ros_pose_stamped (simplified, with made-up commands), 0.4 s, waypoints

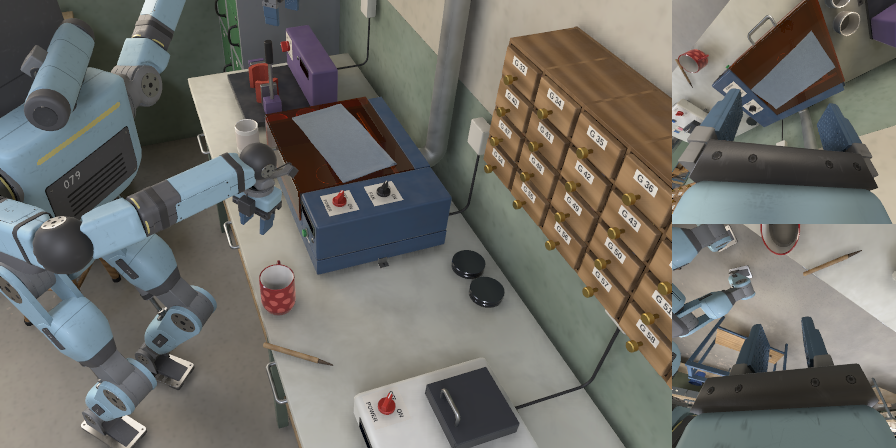R 612 3 1236, -10 -2 -100, 99 -9 -9, 42. L 385 534 1456, 0 0 -100, 0 100 0, 94. Camera 1220 -836 2205, -32 65 -69, 90 45 1
right_pose: {position: {x: 0.6124, y: 0.0028, z: 1.2363}, orientation: {x: -0.736, y: -0.675, z: 0.043, w: 0.025}}
right_gripper: {position: 0.0421}
left_pose: {position: {x: 0.3847, y: 0.5342, z: 1.4558}, orientation: {x: 0.000, y: -1.000, z: 0.000, w: 0.000}}
left_gripper: {position: 0.0940}

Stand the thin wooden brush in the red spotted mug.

right_pose: {position: {x: 0.6596, y: -0.0104, z: 1.2320}, orientation: {x: -0.862, y: -0.503, z: 0.056, w: 0.018}}
left_pose: {position: {x: 0.3844, y: 0.5342, z: 1.4559}, orientation: {x: 0.000, y: -1.000, z: 0.000, w: 0.000}}
